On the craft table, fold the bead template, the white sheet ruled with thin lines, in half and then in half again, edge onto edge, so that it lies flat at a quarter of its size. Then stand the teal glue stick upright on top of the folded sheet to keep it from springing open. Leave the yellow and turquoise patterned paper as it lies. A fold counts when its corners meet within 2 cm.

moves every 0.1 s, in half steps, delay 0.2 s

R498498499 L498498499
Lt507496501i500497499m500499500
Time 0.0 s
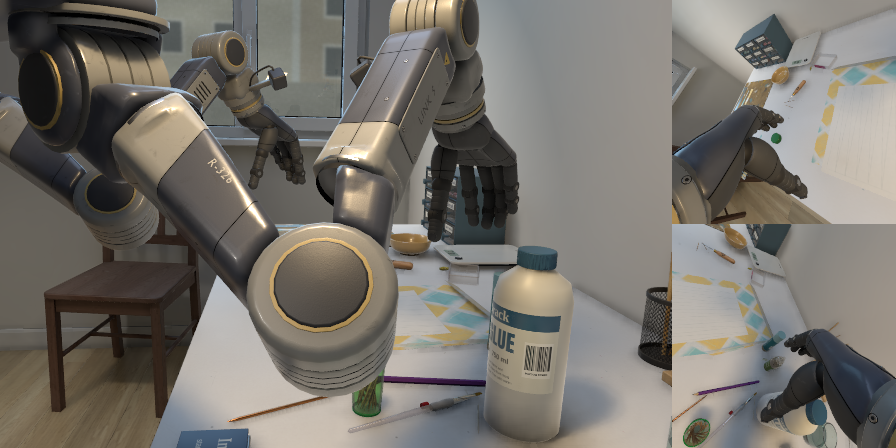C511 R537531403499600500562500578096t515488623i521606624m504606625r487607622l472604602e498532330 L473528484500600500438500422096t515512623i521394624m504394625r487393622l472396602e427531418

Lt537473501i501491496m500491499r500496499
Lt558443487i503475486m500478495r498487495l497496497
Lt551418467i505470479m500461483r496472485l494491493
Lt511412453i505470475m500464479r496469480l490484486
L496500501t486437463i503484485r497478484l491484485
Lt480467480i501492491m500491491r498489489l493487486
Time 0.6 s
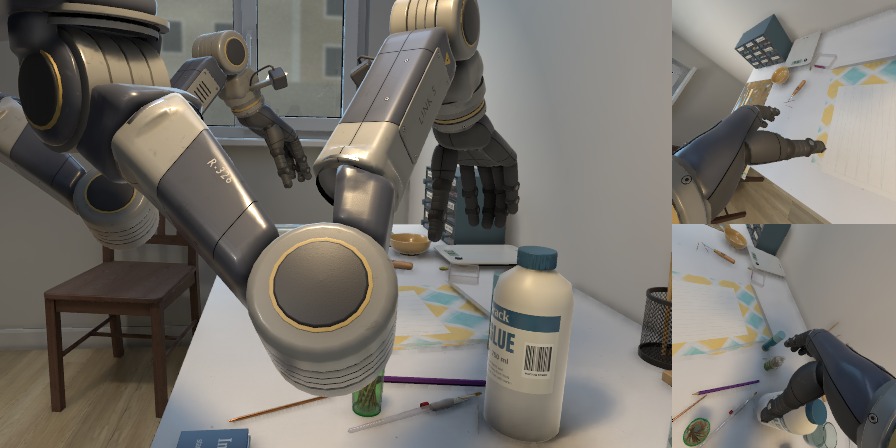C511 R537531402499600500562500578096t515488623i521606624m504606625r487607622l472604602e498532329 L473528484500600500438500422074t574461613i524373613m504371620r486379616l470394601e427531418

Lt487487492i500496495r499496495l497495493
Lt492495498
Rt507504501i500503499m500501500 Ll499498497
Rt537527501i501509496m500509499r500504499 Lt500500499i501497496
Rt558557487i503525486m500522495r499513495l497504497 Lt501500500
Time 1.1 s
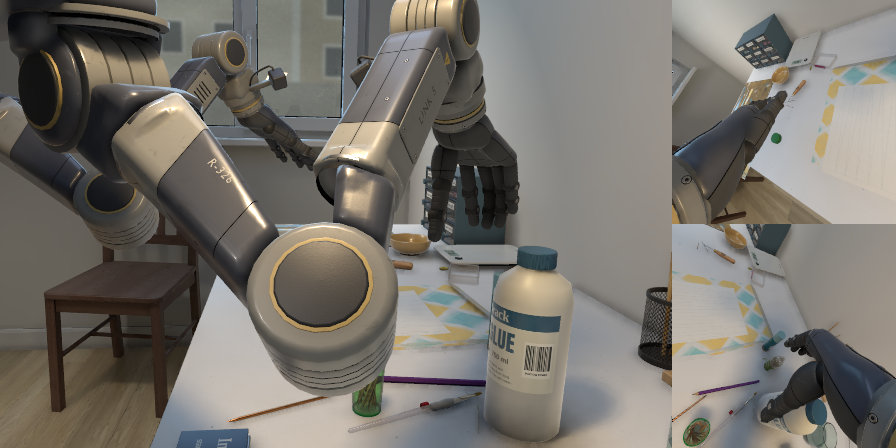C511 R537531402499600500562500578096t515488623i521606624m504606625r487607622l472604602e498532330 L473528484500600500438500422029t558397575i526359601m504347603r482356598l461380589e427531418

Rt551582467i505531479m500539482r497528485l494509493 Lt499500500
Rt511588453i505530475m500536479r495531480l490516486
Rt486563463i503515485l491516485
Rm501509491r498512489l493513486
Rt487513492i500503496l497506493
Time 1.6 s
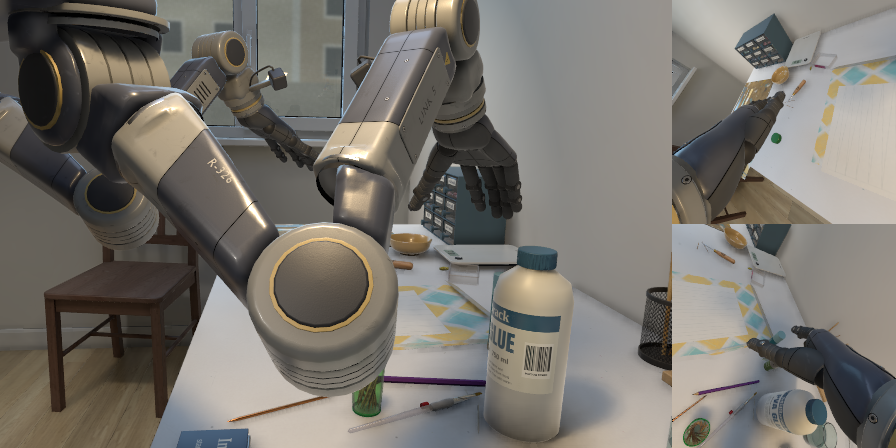C511 R537531402499600500562500578047t575582588i526639602m504648607r484637605l465614595e498532330 L473529484500600500438500422028t555396575i527359600m504347602r482356598l461380589e427531418

Rt492505498
R496496501l499502497 L498496499
R496488501t498501500e500490500 L498488499e500488500
R498476499t500500499e500478500 L498476501e500476500
R498466499e498468501 L496466501e500466500
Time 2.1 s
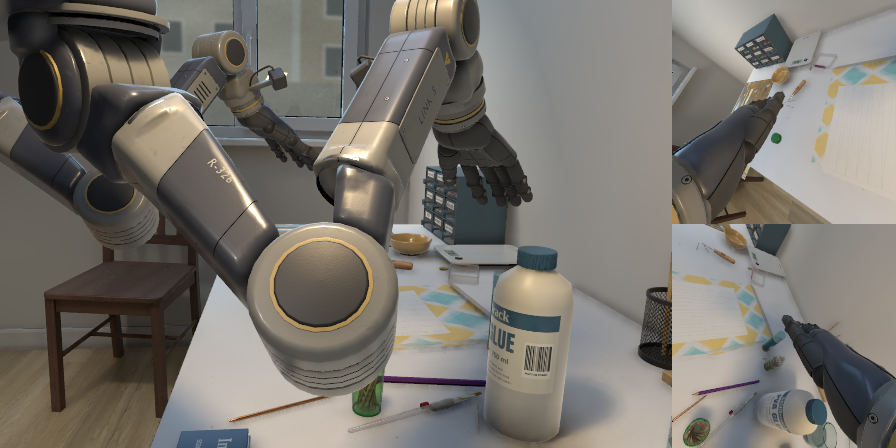C511 R537531403499600500562500578028t556603575i526640601m505653602r483645598l461621588e498532330 L473528484500600500438500422028t555396575i527359600m504347602r482356598l461380588e427531418

R498456499t499500500e501460502 L496458499e501460502
R496448501e504454501 L498450499e502454501
R496448501e504452501 L498448501e505452503
R498452501e502456501 L496452501e502454501
R498456499e500458500 L496456499e500458500
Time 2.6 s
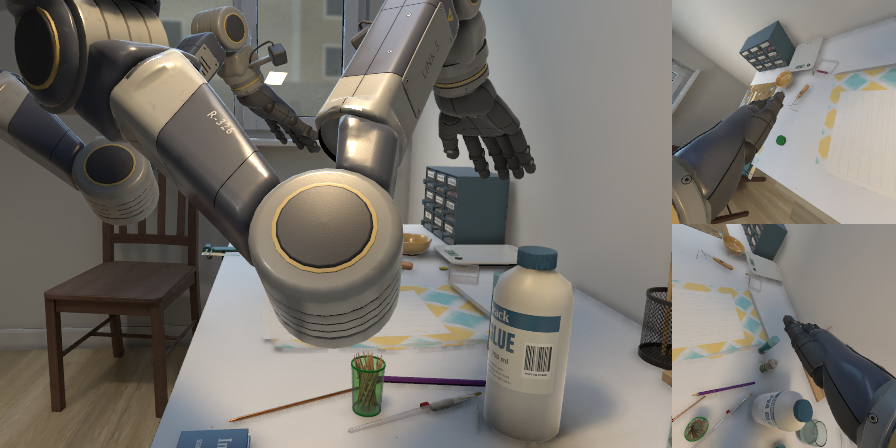C511 R537520402499600500562500578028t555604574i526640601m505653602r483645598l461621588e499522330 L473518484500600500438500422028t555396575i527359600m504347602r482356598l461379588e428521419

R496458499e500460500 L498458499e500460500
R496460499e500462500 L498462499e500462500
R498460501e501462502 L498460501e500462500
R498460501e498462501 L496462501e500462500
R498460501e498460501 L496460499e500460500
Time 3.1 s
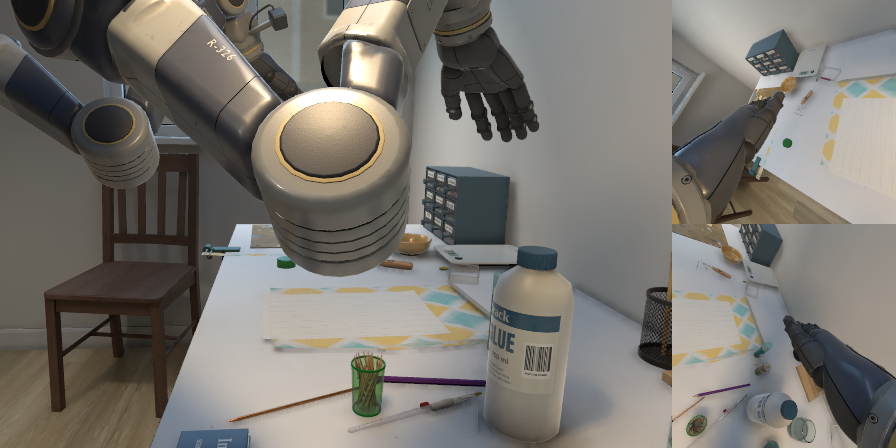C511 R536508402499600500562500578028t555604575i526640601m505653602r483645598l461621588e499510330 L473506484500600500438500422028t555396575i527359600m504347602r482356598l461379588e428509419

R496458499e500460500 L496458499e500460500
R496458499e500460500 L498458499e500460500
R498458499e500460500 L498460499e500460500
R498458499e500460500 L498458501e500460500
R498458501e501460502 L496458501e500460500
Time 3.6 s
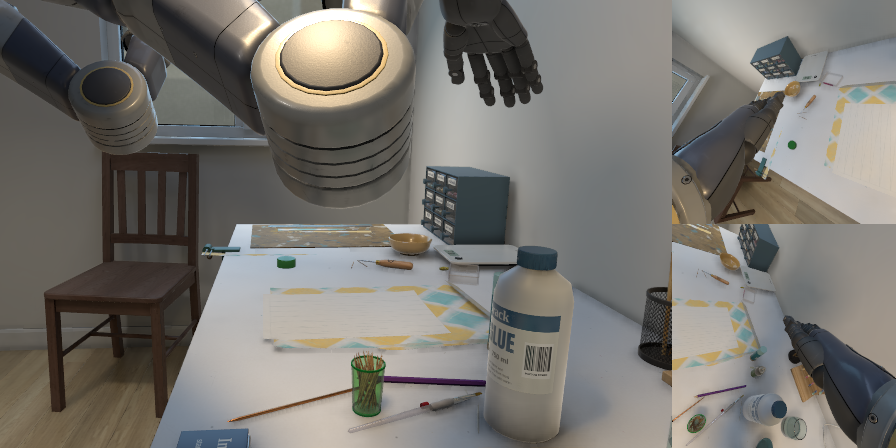C511 R537497403499600500562500578028t555604575i526640601m505653602r483645598l460621588e499498330 L473495484500600500438500422028t555396575i527359600m504347602r482356598l460379588e428498419

R496458501e501460502 L496458499e500460500
R496458499e500460500 L496460499e500460500
R496460499e500462500 L498462499e500462500
R498466499e496468501 L498468499e498466499
R498478501e494476500 L498478499e495474497
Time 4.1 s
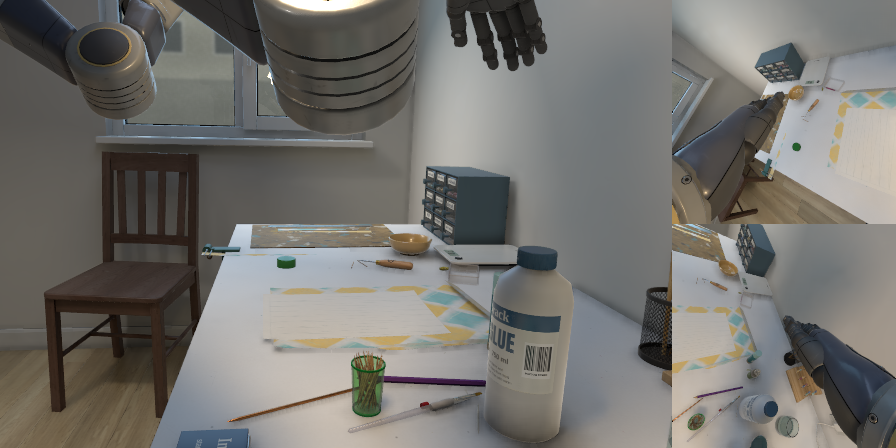C511 R537486403499600500562500578028t555604575i526640601m505653602r483645598l460621588e499487330 L473483484500600500438500422028t555396575i527359600m504347602r482356598l460379588e428487419

R496488501 L496488501
hold
hold
hold
hold
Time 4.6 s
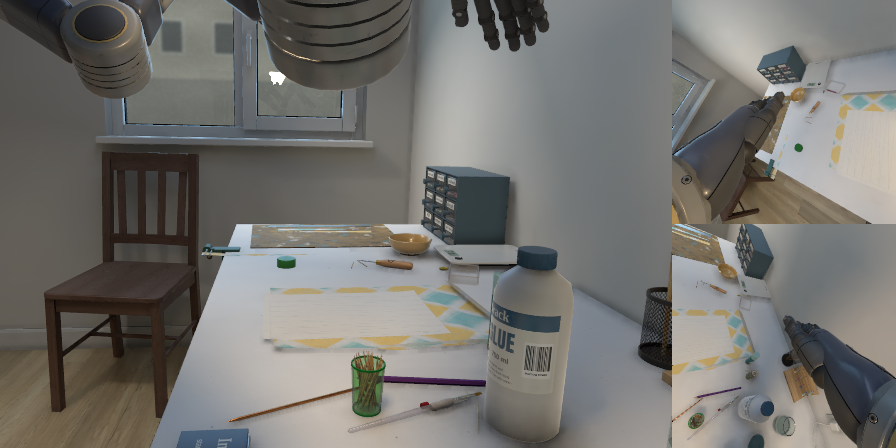C511 R537481403499600500562500578028t555604575i526641601m505653602r483645598l460621588e498482330 L473479484500600500438500422028t555396575i527359600m504347602r482356598l460379588e427481418

Ll500498497
hold
R499498504l500502497
R503500512501498498500
R507500517503496495500e503512520
R509502525503494495500e506518529
R511502532503494495500e510518535
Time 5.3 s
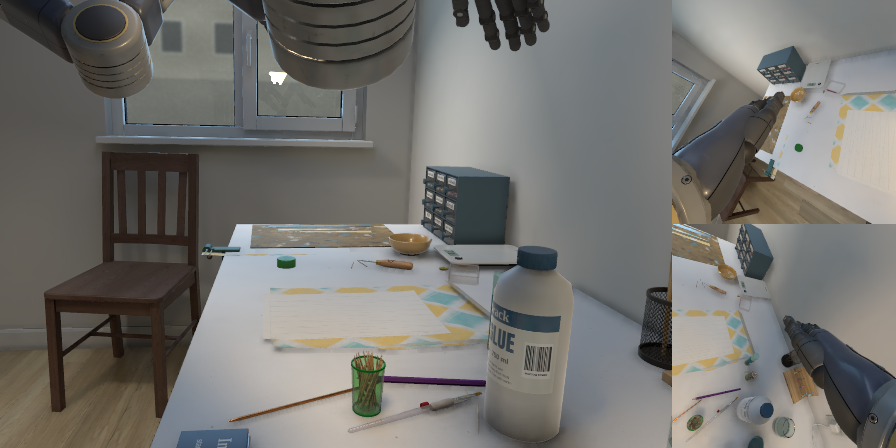C511 R537481404500600501562500579028t555604575i526641601m505653602r483645598l461621588e499482330 L473479484500600500438500422028t555396575i527359600m504347602r482356598l461379588e428481418

R514506538502494493500e511520539
R516508543504492491500e508522545
R514512550504492491500e506526552
R513516556502492491500e506528559
R511520563502490491500e501530564
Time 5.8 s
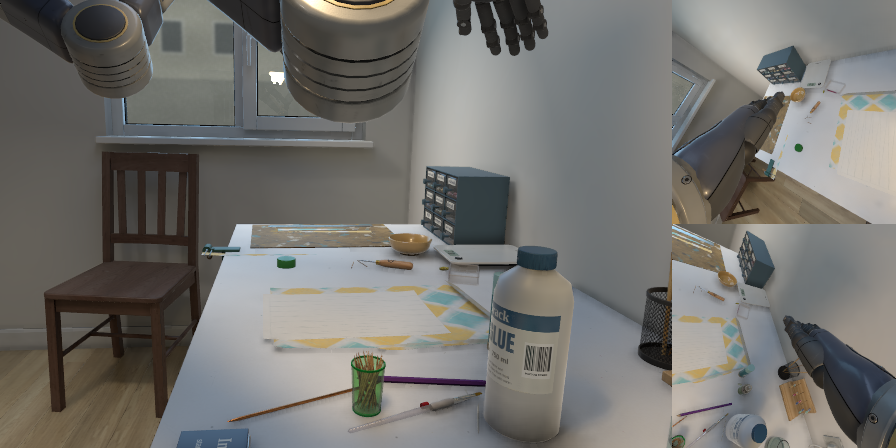C511 R542483413505600504556494582028t555604575i526641601m505653602r483645598l461621588e501487340 L473479484500600500438500422028t555396575i527359600m504347602r482356598l461379588e427481418

R510526568502490491500e496532568
R507532571500490492500e490532569
R501536572500490492500e483534573
R495542574498490492500e475534573
R491550573496492495500e470534572
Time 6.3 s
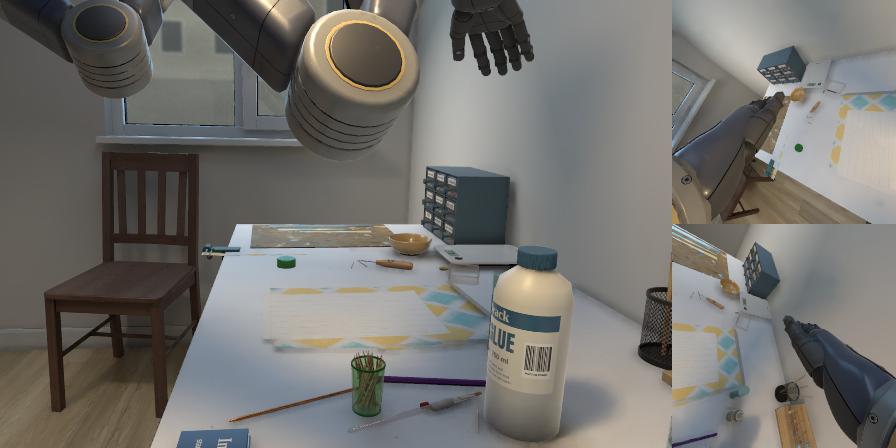C511 R546490432512599505548489587028t555604575i526641600m505653602r483645598l461621588e501496358 L473479484500600500438500422028t555396575i527359600m504347602r482356598l461379588e427481418

R485556573496492495500e463534570
R478562570494492493500e454532567
R470570566490492494500e448530560
R463580562488490495500e443528555 Ll499498497
R455588554484490494500l499502497e439528548
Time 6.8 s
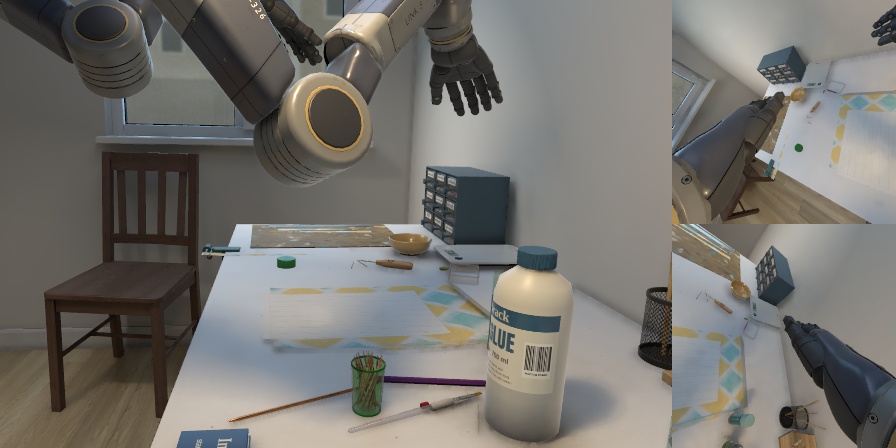C511 R544505452517599503540491591028t555604575i526641600m505653602r483645598l461621588e491505378 L473478484500600500438500422028t555396575i527359600m504347602r482356598l461379588e427481418

R448594545481490493500e434526539
R446594536481490493500e434524531
R449590526484494496500e434522524
R459580517491502498500e437518521
R475562507498512501500e445512517
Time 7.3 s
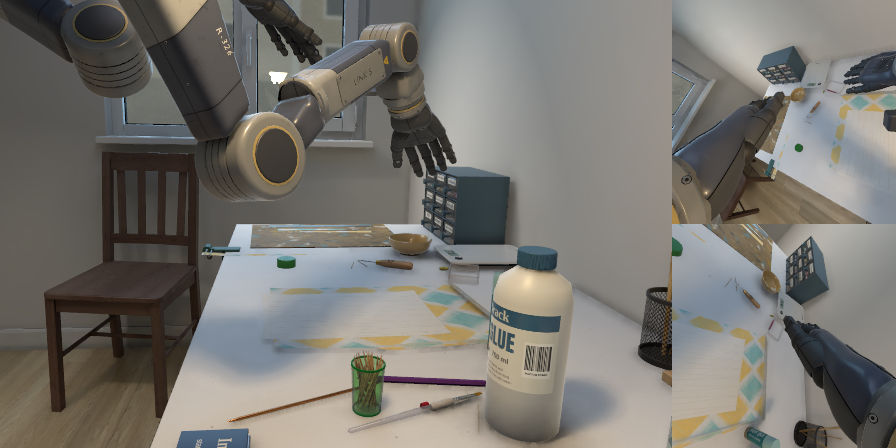C511 R532530466522597489531504595028t555604575i526641600m505653602r483645598l460621588e474512390 L473478484500600500438500422028t555396575i527359600m504347602r482356598l460379588e427481418

R490546501505520503500e452506515
R501536496510526506500e461504515
R506530492512530507500e467502515
R509528489513530509500e471500514
R509526487511528509500e473498514
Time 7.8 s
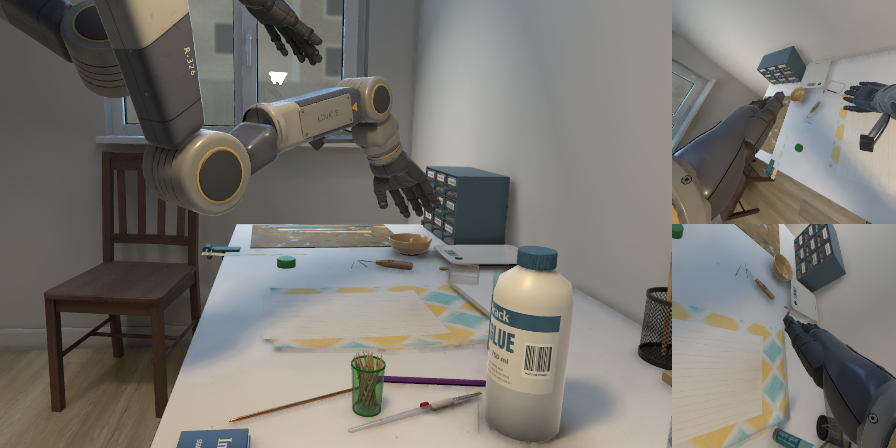C511 R527547468518597486543505590028t555604575i526641600m505653602r483645598l460621588e459516395 L473478484500600500438500422028t555396575i527359600m504347602r482356598l460379588e427481418

R506528484510528508500e474500511
R502530483508526506500e473500507
R500532479506524507500e477498506
R499530480506522507500e479498506
R497530480505520505500e479500506
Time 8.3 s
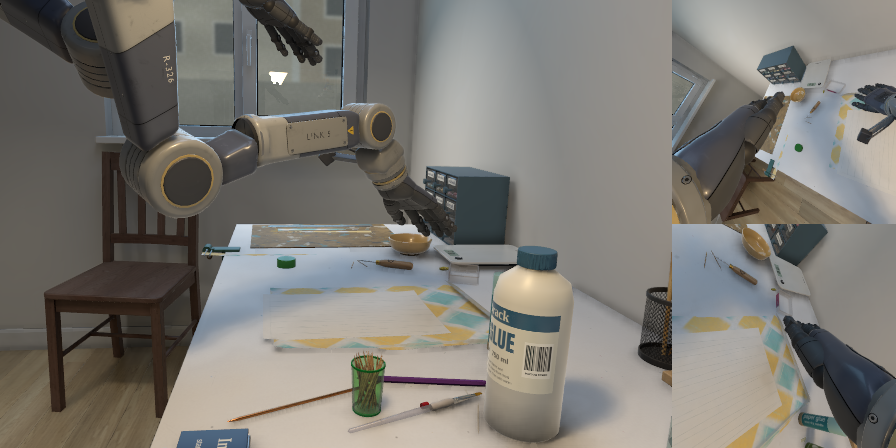C511 R529556464507599492566501575028t555604575i526641600m505653602r483645598l460621588e451516398 L473479484500600500438500422028t555396575i527359600m504347602r482356598l460379588e427481418

R497528480504518505500e481500505
R495526481504516505500e485498504 Li500499499
R495522483503512503500e486498504
R496520485501510502500e488498503
R496516486501510502500e492498502 Li500499498
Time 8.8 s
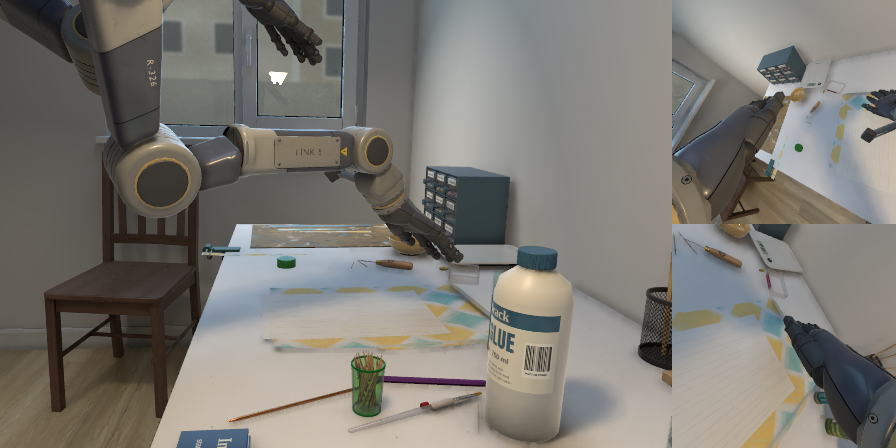C511 R529565459499600497579502562028t555604575i526641600m505653602r483645598l460621587e446516398 L473478484500600500438500422028t555396575i527358600m504347602r482356598l460379587e427481418

R495512489501508502500e494498502
R495508491501504502500e495500504
R496502495500502500500e497500503 Li500499499
Li500499499
hold
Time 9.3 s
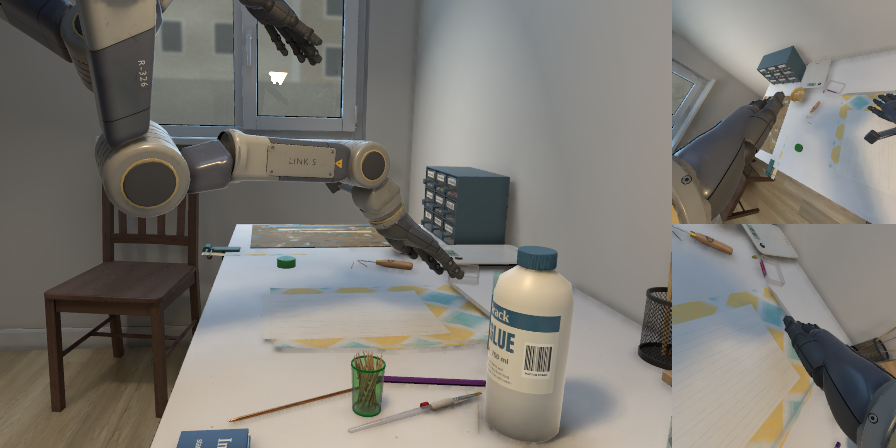C511 R528569456497600498583504555028t555604575i526641600m505653602r483645598l460621587e443516399 L473479484500600500438500422028t555396575i526359601m504347602r482356598l460379587e427481418

Li500498497
Li500499498
Li500498497
Li500499499
Li500499499
R496496499 Li500499499
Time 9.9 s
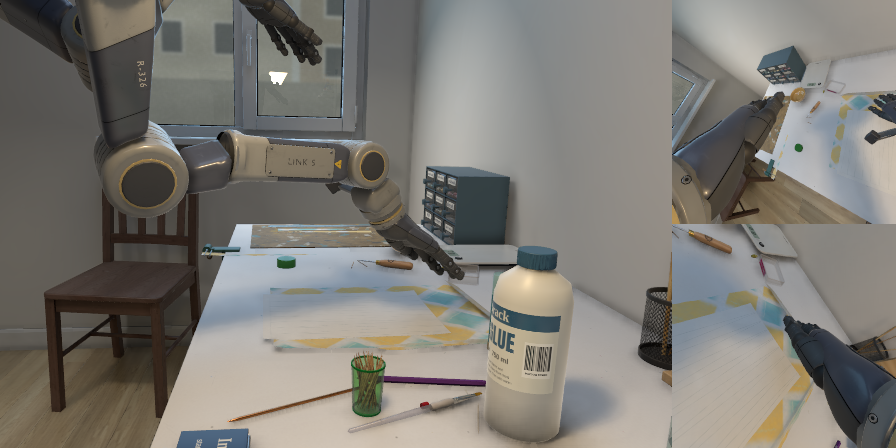C511 R528569456497600498584504555028t555604575i526641600m505653602r483645598l460622587e443516399 L473478484500600500438500422028t555396575i526360601m504347602r482356598l460378587e427481418

Li500498497
Li500499498
Ll500498497
Rl500502497 Li500499499
Li500499499
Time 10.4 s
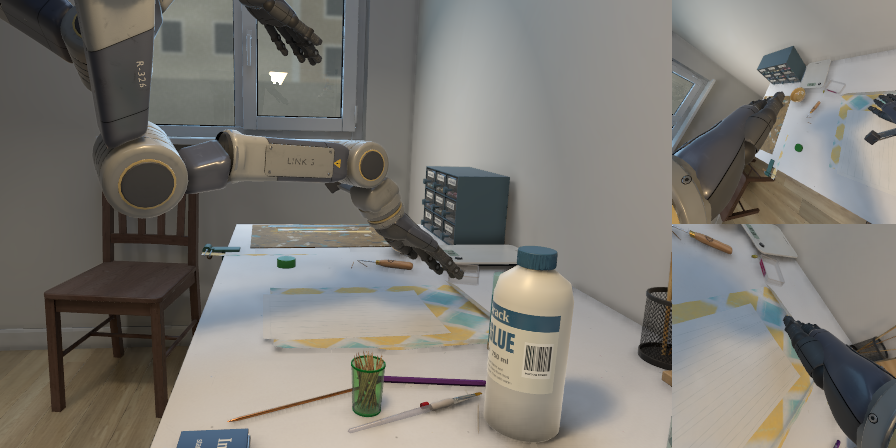C511 R528569456497600498584504555029t555604575i526641600m505653602r483645598l460622587e443516398 L473478484500600500438500422028t555396575i526360601m504347602r482356598l460378587e427481418

Ri501502497 L502498501503502497500
L510498506509506493500i500498498
L519498507514510490500i501497496
L527496509519514486500e484532511
L535492507524516483500i500499499e477540515
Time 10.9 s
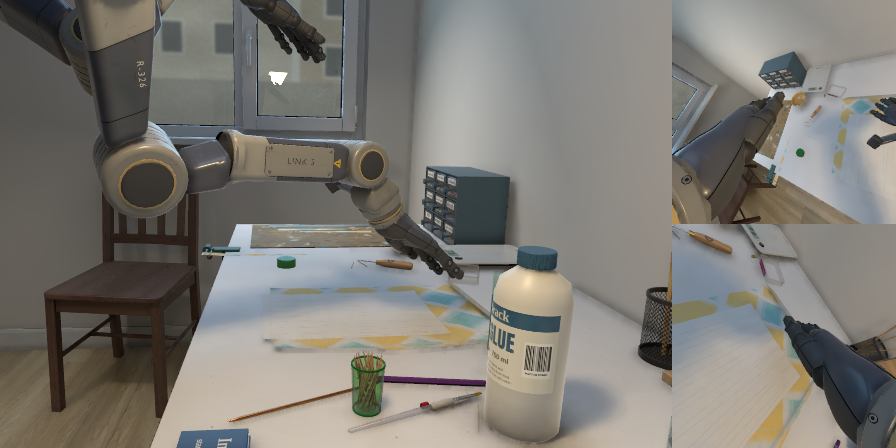C511 R528569455497600498584504555028t555604575i527641600m505653602r483645598l461622587e443516398 L475478485503600504435505424028t555396575i526358599m504347602r482356598l461378587e427482418

L543490505529520477500i500498498e471546514
L548488495532526473500i500499499e464552514
L552486484533528468500i500499498e459556516
L550482472532530466500e451556518
L546490464533534468500e443558526
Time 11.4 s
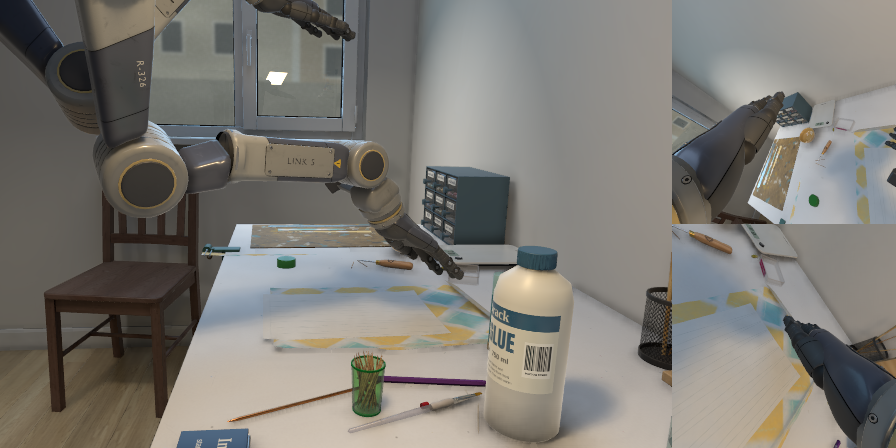C511 R528569456497600498584504555028t555604575i527641600m505653602r483645598l461622587e443516398 L489476486526593527426537444029t555396575i527357598m504347602r482356598l461378587e420493421

L536510463530534473500i500500499e435560536
L523540469526532482500i500500499e427560543
L505582488522528498500i500500499e421554551
L486628510517520516500i501496495e415546552
L469658523510516528500e413538545
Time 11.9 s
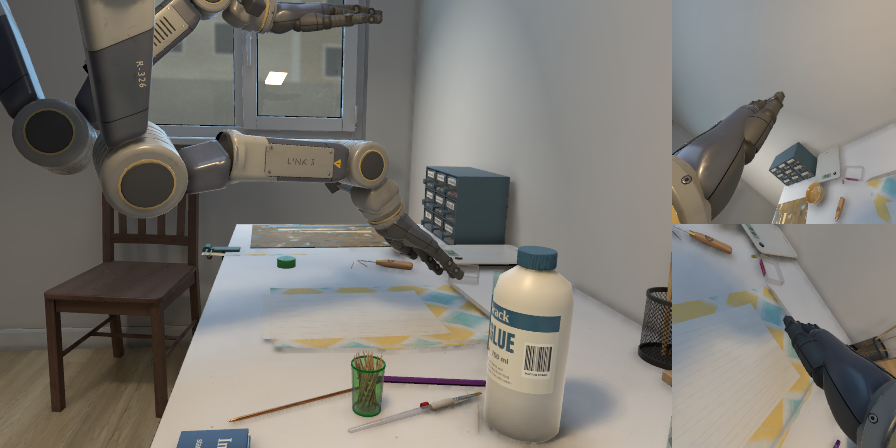C511 R528569455497600498584504555028t555604575i527641600m505653602r483645598l461622587e443516398 L500479478555574538426565482027t555396575i526361602m504347602r482356598l461378587e403509429

L453672519502514531500e411530533
L438674507497512528500e409526517
L428670493491510527500i500497496e411518502
L424660479486508525500e420512489
L423646467482506519500e428506478
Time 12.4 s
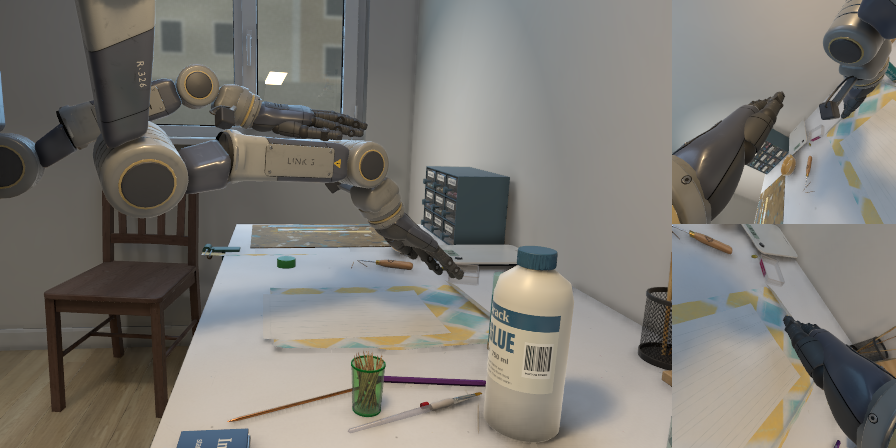C511 R528569456497600498584504555028t555604575i527641600m505653602r483645598l461622587e443516398 L488525481541585534410544496028t555396575i527359601m504347602r482356598l461378587e378520439

L424630457480504516500e436502472
L430610449479502514500
L439592444478500512500
L448574446479500508500
L457558450483500505500e475496470
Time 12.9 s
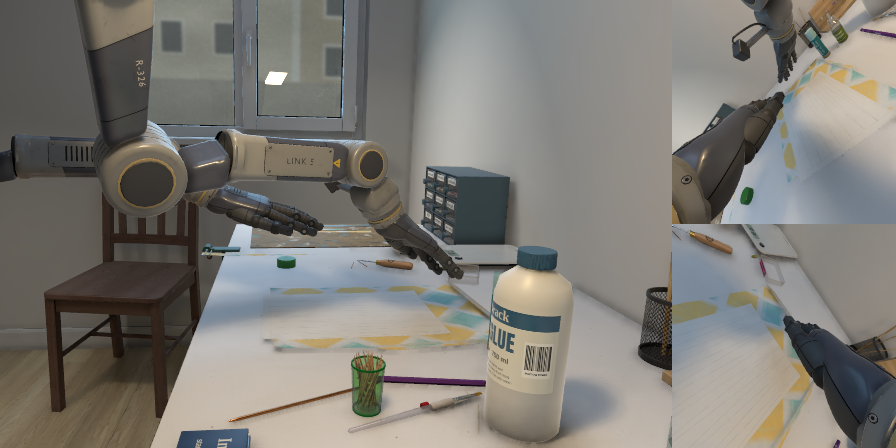C511 R527569456497600498584504555028t555604575i527641600m505653602r483645598l461622587e443516398 L467562470527595516404528494028t555396575i526359601m504347602r482356598l461378587e358521433

L469542457486498504500e484496471
L479528468490498503500e490496480
L488516478492500502500e495498489
hold
L498500499
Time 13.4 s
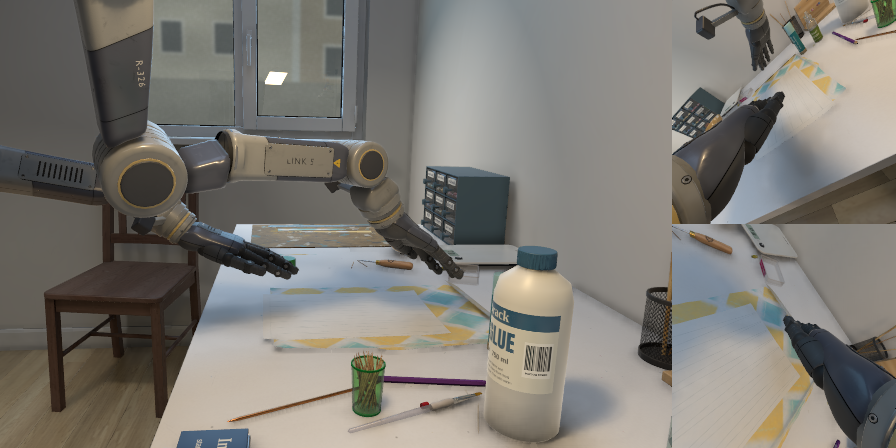C511 R527569456497600498584504555028t555604575i527641600m505653602r483645598l461622587e443516398 L458576458523597503403523489028t555396575i526359601m504347602r482356598l461378587e351520425

hold
Ll499499499
hold
Ll500499498
Rl500501498 L498498499l500498497
Ll500498498
L498498499l500498498
Rl499502497
Rl499502497 Ll500499499
